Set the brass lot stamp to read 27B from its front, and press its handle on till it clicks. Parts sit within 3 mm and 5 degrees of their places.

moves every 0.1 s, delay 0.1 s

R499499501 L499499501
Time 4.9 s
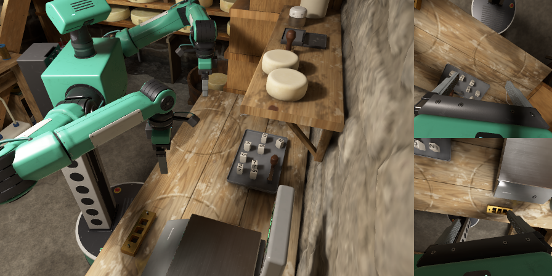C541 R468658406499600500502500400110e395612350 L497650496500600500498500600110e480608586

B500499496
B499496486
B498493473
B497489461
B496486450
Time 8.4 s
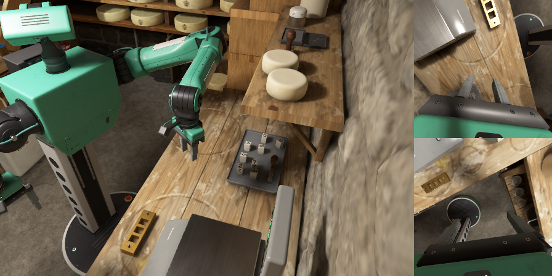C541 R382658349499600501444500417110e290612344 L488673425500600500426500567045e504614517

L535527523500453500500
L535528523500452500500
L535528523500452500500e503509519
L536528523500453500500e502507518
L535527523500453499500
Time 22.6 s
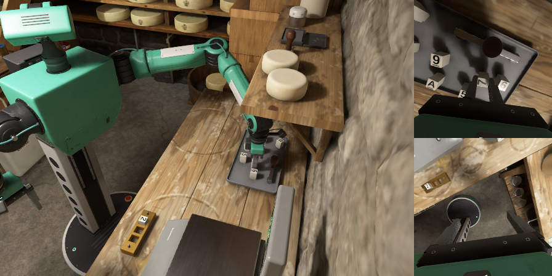C541 R382658349499600501444500417110e290612344 L547713456500600500489500401025e509633538

L495456497500502500500e497479499
L483463490500508500500
L469478481500514500500
L458491472500520500500
L451497467500524501500
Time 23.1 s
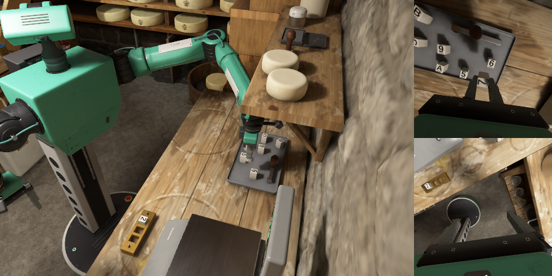C541 R382658349499600501444500417110e290612344 L535698448501600500470500405025e508625536

L448499466500525501500
L448499466500525500500e499494470
L448499466500525500500
L447499466500525500500
L448500466500525501500
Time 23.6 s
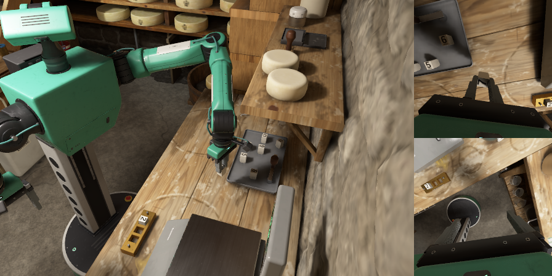C541 R382658349499600501444500417110e290612344 L506698429501600501429501430025e507622519

L449500466500525501500
L448499466499525500500
L448499467499525500500e490499458
L448499467499524500500e487499455
L448499467500524500500
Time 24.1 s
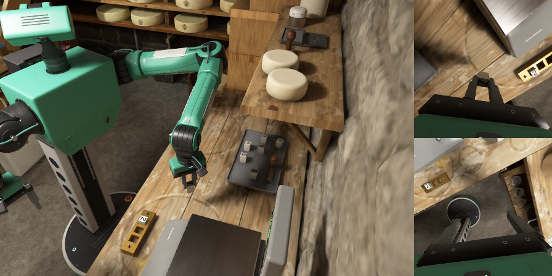C541 R382658349499600501444500417110e290612344 L478698410501600500404501471025e502622497

L449499467500525501500
L449501466500525501500
L449508466499525500500
L450516469499524500500
L459522475499519500500
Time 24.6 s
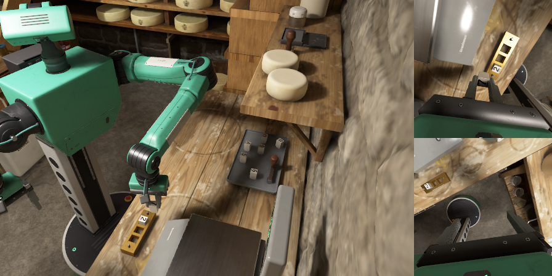C541 R382658349499600501444500417110e290612344 L450702391500600501402500518025e491627472

L471524482499514500500
L485516491499508500500
L495505498
hold
hold
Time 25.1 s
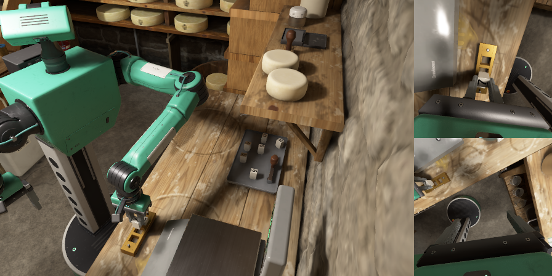C541 R382658349499600501444500417110e290612345 L442709385500600500405500531025e486632464

hold
hold
L500501502
L500503502
L500504502
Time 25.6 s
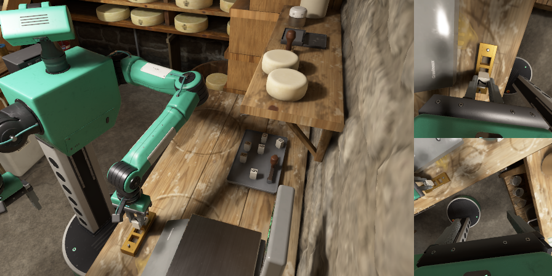C541 R382658349499600501444500417110e290612345 L442710385500600500405500531025e486632464

L499504502
L499505502
L500505501
L500505501
L499504502
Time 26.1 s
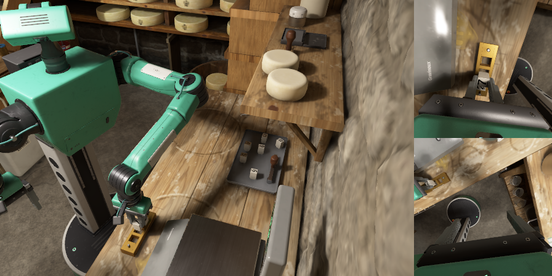C541 R382658349499600501444500417110e290612345 L442713385500600500405500531025e486634464

L499504502e498502497
L500504501e497501496
L500504501
L500505502
L500505502
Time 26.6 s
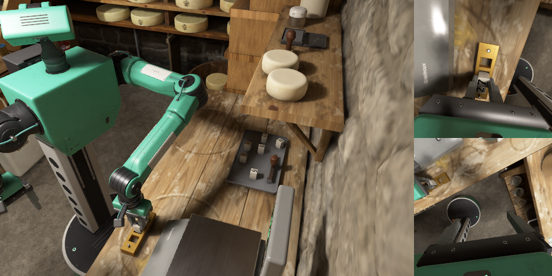C541 R382658349499600501444500417110e290612345 L441716385500600500405500531025e486635463

L500505502
L500506503
L501505503
L501505503
L500505503
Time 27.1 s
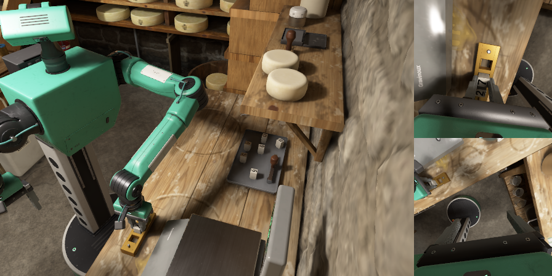C541 R382658349499600501444500417110e290612345 L441719385500600499405500531025e486636463

L500506503
L501506503
L501507503
L501509503
L500499502
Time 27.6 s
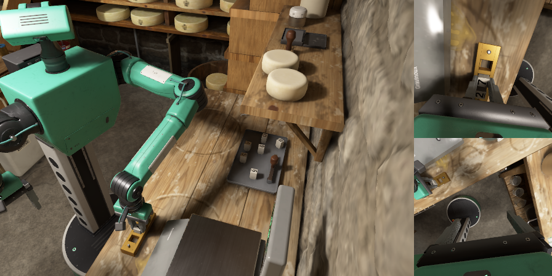C541 R382658349499600501444500417110e290612345 L441720385500600499405500531025e485638463

hold
hold
hold
L500499502
hold
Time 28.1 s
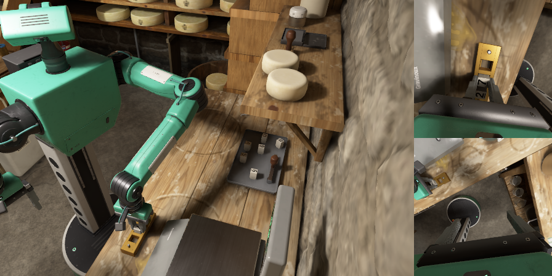C541 R382658349499600501444500417110e290612345 L441720385500600500405500531025e485637462

L500499502500500500515
hold
L500496502500500500519
L501489502
L506479506500501500500
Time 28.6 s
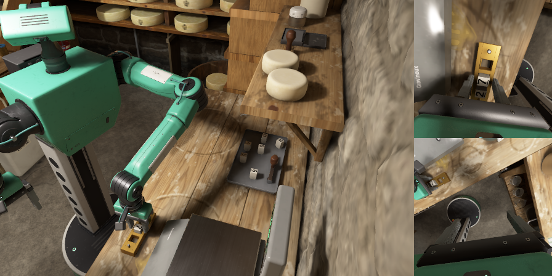C541 R382658349499600501444500417110e290612345 L442719385500600500405500531044e486637463

L518466515500502500500
L530463524500503500500
L540475533500505500500
L545489537501506500500
L547497537501505500500
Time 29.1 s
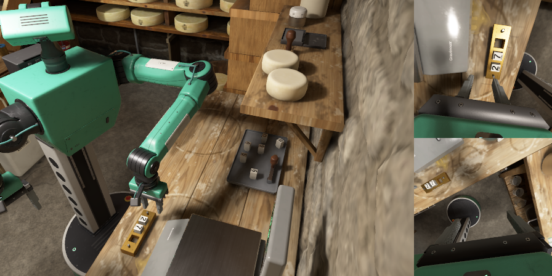C541 R382658349499600501444500417110e290612345 L459705399500600500407500538044e497629481

L547499537500505500500
L547499537500506500500e518499546
L547499538500506500500
L547499538501505500500
L547500538501505500500
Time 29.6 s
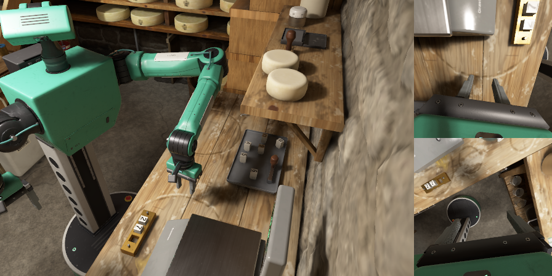C541 R382658349499600501444500417110e290612344 L485705418500600500412500547044e506629507

L546500537500506500500
L546500537500506499500e505503540
L547499537500505499500e502500537
L547498537500505500500
L547499537500505500500
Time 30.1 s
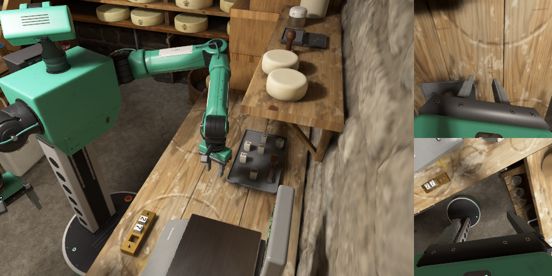C541 R382658349499600501444500417110e290613344 L511705438500600500417500556044e509631530

L547499537500505499500
L547500538501506499500
L546500538501506500500e498503522
L546499537500505500500
L547498537500505499500
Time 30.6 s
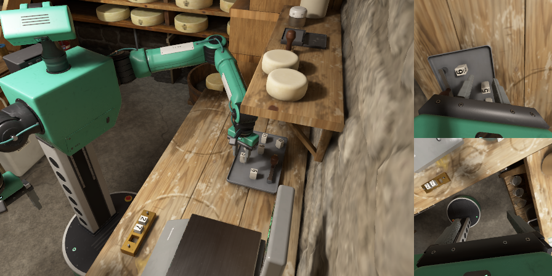C541 R382658349499600501444500417110e290612344 L537705458499600500424500565044e508633545

L547499537500506499500
L546499537500506499500
L546499537500505500500
L546499537501505500500e500503500
L546500537501506499500e501501496
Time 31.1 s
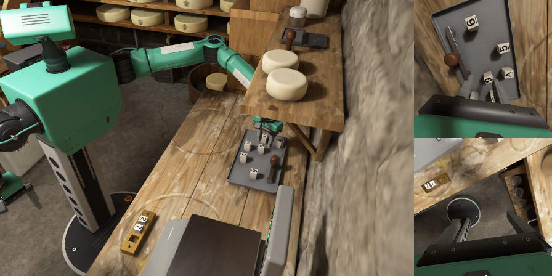C541 R382658349499600501444500417110e290612344 L561705476499600500430500572044e507636551

L542501533500505499500
L533507526500504499500
L522509518500503499500
L510506509
hold
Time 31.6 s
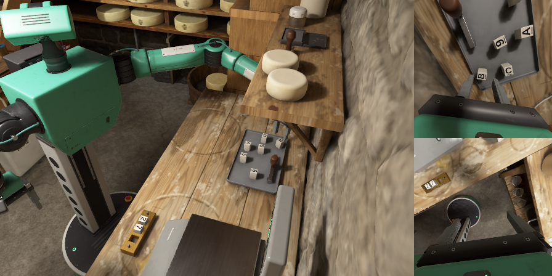C541 R382658349499600501444500417110e290612344 L580708490500600500436500577044e508639549

hold
hold
hold
L500502500
L500507499
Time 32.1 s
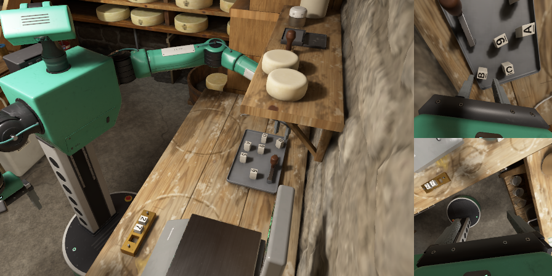C541 R382658349499600501444500417110e290612344 L580708490500600500436500577044e508639548

L500515499
L499520500
L499516501
L499509501500499500460
L499504501500499500460
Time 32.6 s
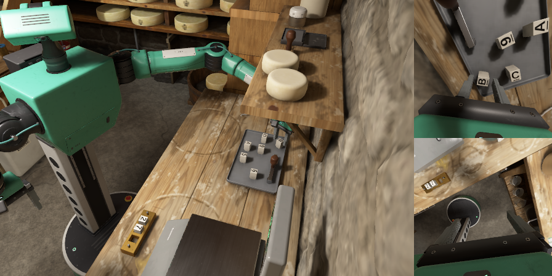C541 R382658349499600501444500417110e290612344 L580717490500600500435500576033e508643547

L499500501500500500467
hold
L499498501
L499491501
L499481500
L494467496
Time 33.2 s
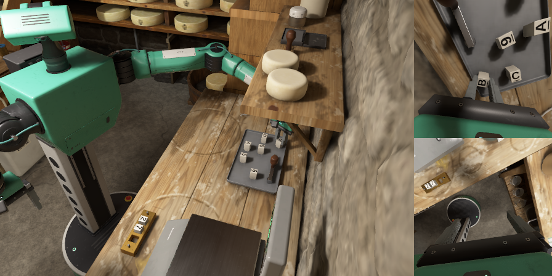C541 R382658349499600501444500417110e290612344 L580715490500600500436500576025e508642547

L487457491500499500500
L474463481500497500500
L462476470500495500500e498486502
L456489464500495500500e499489498
L453497463500495501500e500494495
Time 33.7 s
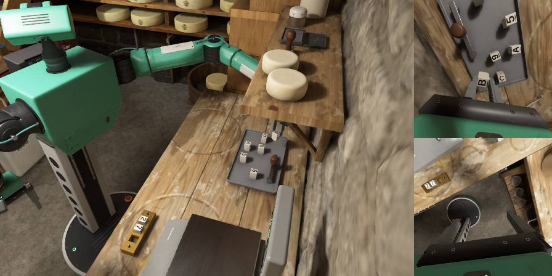C541 R382658349499600501444500417110e290612344 L567698480501600500432500573025e507633550

L452500463500495501500e501495491
L452499463499495501500e502495488
L452499462499495501500e503496483
L452500463500494500500e503496480
L453500463500494500500e503496476
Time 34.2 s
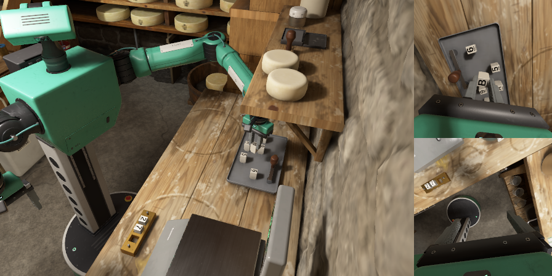C541 R382658349499600501444500417110e290612344 L541698459500600500425500566025e508630544

L453499463499495501500e503497474
L453499463499495501500e502495472
L453500464500495500500
L453499464500495500500
L452499463500495500500
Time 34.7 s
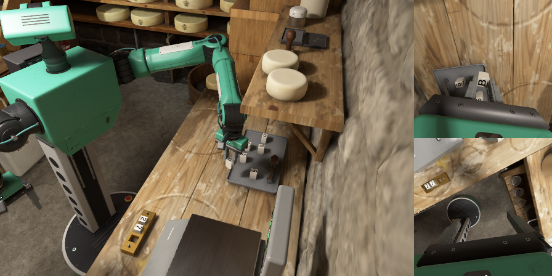C541 R382658349499600501444500417110e290612344 L518698440500600501419500559025e508628531

L453499464499495501500
L453499464499495501500e495495459
L453499464500494500500
L453499464500495500500
L453499464499495500500
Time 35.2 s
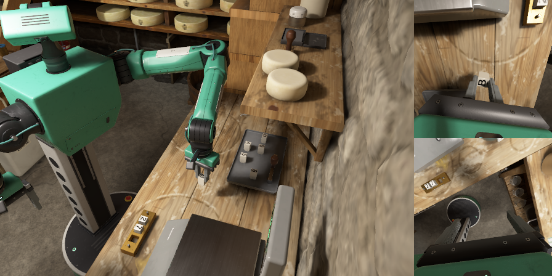C541 R382658349499600501444500417110e290612344 L489698417500600501413500549025e505625504

L454500464499495500500
L454499464499495500500
L453499464499495500500e479497453
L453499464500495500500
L454500464500495500500
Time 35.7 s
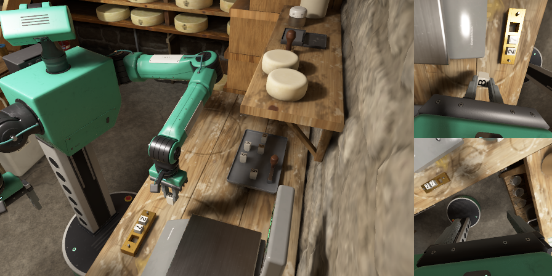C541 R382658349499600501444500417110e290612344 L466698399500600500409500541025e498624484

L454508465499494500500
L456517467499495500500
L464522473499496500500
L473523480499497500500
L486515490
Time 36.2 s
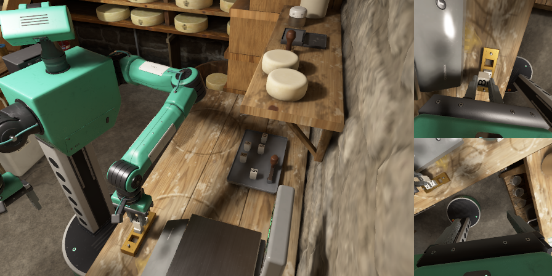C541 R382658349499600501444500417110e290612345 L441706379500600501405500532025e481631458

L496505498
L500499502
hold
hold
hold
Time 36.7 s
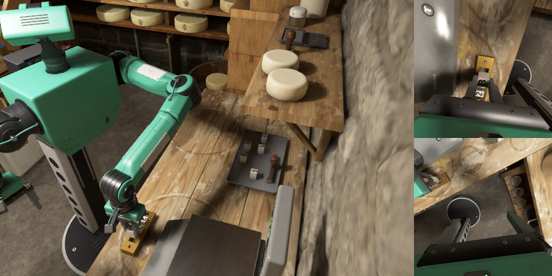C541 R382658349499600501444500417110e290612345 L439709377500600500405500531025e480632457

L499500501
L500503501
L500504502
L499504502
L499505501
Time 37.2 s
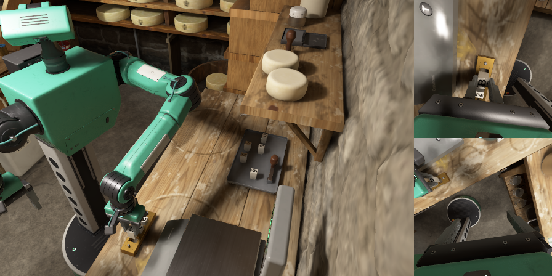C541 R382658349499600501444500417110e290612345 L439711377500600500405500531025e480633457

L500505501
L500505502
L500505502
L500504502
L500504501
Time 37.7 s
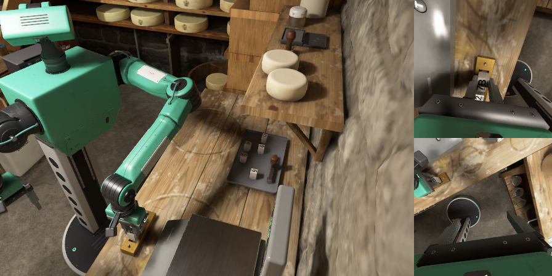C541 R382658349499600501444500417110e290612345 L439714377500600500405500531025e480635457

L500505501
L499505502
L499504502
L500505502
L500505502
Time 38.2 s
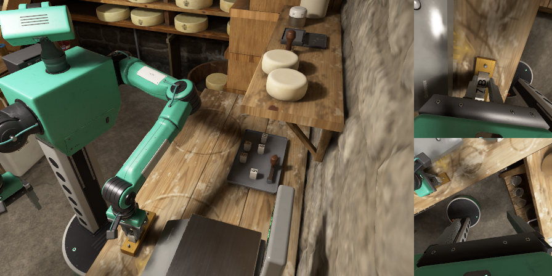C541 R382658349499600501444500417110e290612345 L439717377500600500405500531025e480636456

L500504502
L500504502
L500505502
L500505502
L500505502
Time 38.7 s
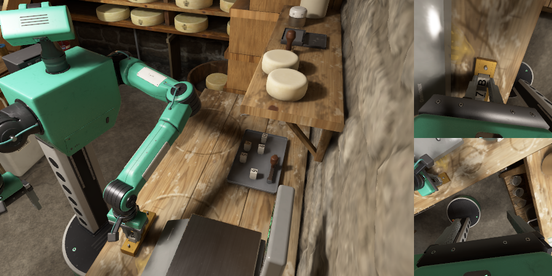C541 R382658349499600501444500417110e290612345 L439720377500600500405500531025e479638456

L500507502
L500509502500500500500
L500499502
hold
hold
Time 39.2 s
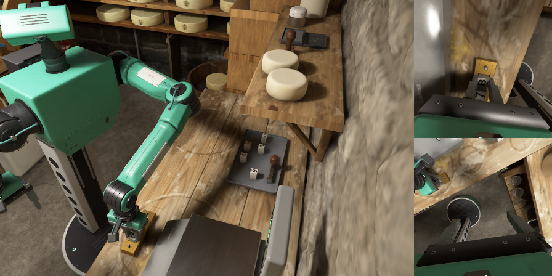C541 R382659349499600501444500417110e290612344 L439720377500600500405500531025e479638456

L500499502
hold
hold
L500499502500500500515
L499498501500500500527
